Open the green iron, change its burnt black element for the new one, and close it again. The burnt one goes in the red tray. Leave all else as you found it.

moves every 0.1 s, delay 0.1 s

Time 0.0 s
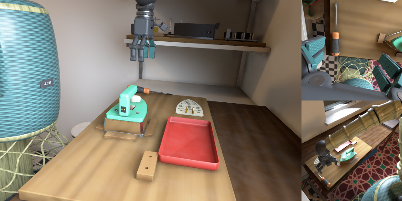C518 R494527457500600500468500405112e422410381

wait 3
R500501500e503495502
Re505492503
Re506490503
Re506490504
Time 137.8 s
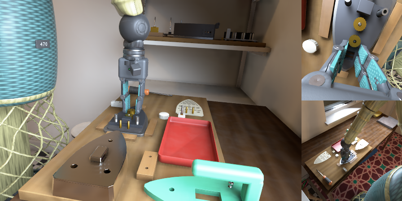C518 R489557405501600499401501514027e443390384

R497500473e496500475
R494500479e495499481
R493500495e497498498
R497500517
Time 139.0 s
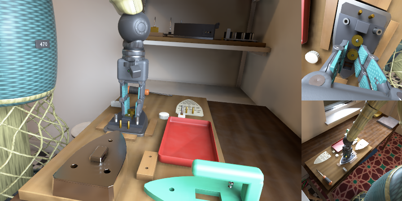C518 R488557397501600499401501514027e442390378

R502500527
R502499514
R501497496
R501497491
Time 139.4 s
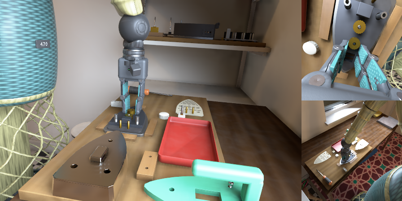C518 R488557404501600498401501514027e442390383

hold
hold
R500500501500500500474
hold
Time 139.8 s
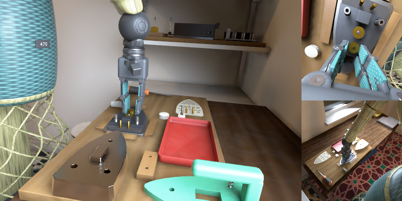C518 R489556402501600499401501514027e442389380

hold
hold
R500499500
R500493500
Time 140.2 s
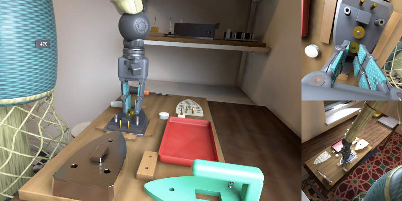C518 R489556402501600499401501514021e442389380

R500488500
R500490500
hold
hold
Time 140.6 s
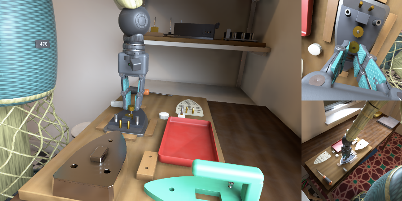C518 R489552402501600499401501514021e439387379

hold
R495495505
R489491509
R480496517
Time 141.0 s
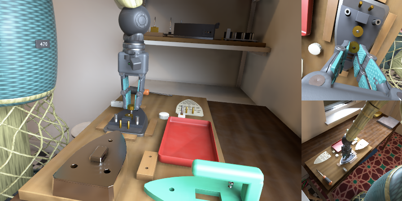C518 R488552402501600499401501514021e438387379

R472505524500501500500e497495526
R469513526
R471517525
R480519517
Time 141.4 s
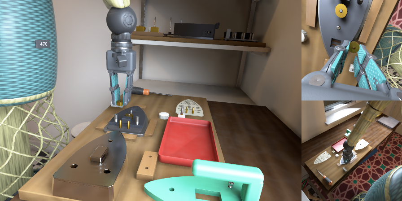C518 R477553412501600499401501515021e437384391

R489520509500501501500
R496515503
R499509500
R500503500
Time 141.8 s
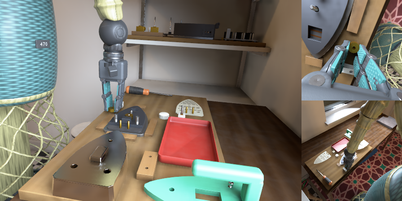C518 R471561417500600498401501516021e442388401

hold
hold
R500501500500500499513
hold
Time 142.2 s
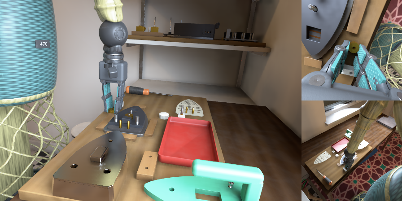C518 R471562416500600499401501516021e442388402

R500501500500500500500
hold
R500496500
R500488500
